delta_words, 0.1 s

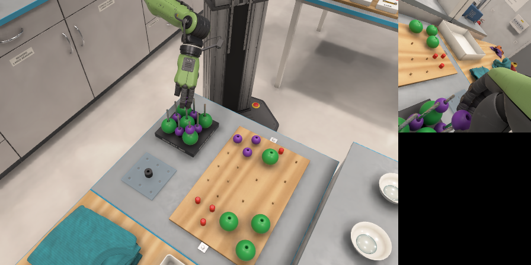R -44 698 676, -18 98 -11, -10 -13 -99, 23, tips 15 29 124, 24 67 125, 7 66 124, -10 42 56. Base. Camera 843, 0 79 62, 100 0 0

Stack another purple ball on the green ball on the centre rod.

R left 1 down 1 tipaway 0 close 15t502514496i499491498m500494498r500500500 B500500500
